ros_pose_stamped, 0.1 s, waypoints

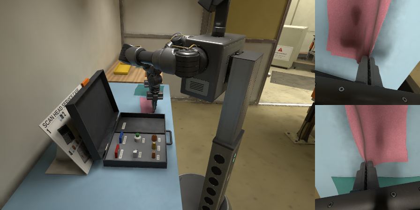R 562 -137 40, -1 0 -100, 71 70 0, 2. L 413 15 38, 0 0 -100, -71 -70 0, 3. Base. Camera -294 965 697, 51 -72 -47, -80 -60 3
right_pose: {position: {x: 0.5622, y: -0.1371, z: 0.0396}, orientation: {x: -0.387, y: -0.922, z: 0.001, w: 0.003}}
right_gripper: {position: 0.0022}
left_pose: {position: {x: 0.4129, y: 0.0150, z: 0.0383}, orientation: {x: -0.922, y: 0.387, z: 0.002, w: 0.001}}
left_gripper: {position: 0.0027}
base: {forward: 0.0000, left: 0.0000, turn_left: 0.000}

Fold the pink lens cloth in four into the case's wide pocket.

right_pose: {position: {x: 0.5448, y: -0.1547, z: 0.0226}, orientation: {x: -0.385, y: -0.923, z: 0.000, w: -0.001}}
right_gripper: {position: 0.0000}
left_pose: {position: {x: 0.3947, y: -0.0018, z: 0.0208}, orientation: {x: -0.919, y: 0.394, z: 0.000, w: 0.000}}
left_gripper: {position: 0.0046}
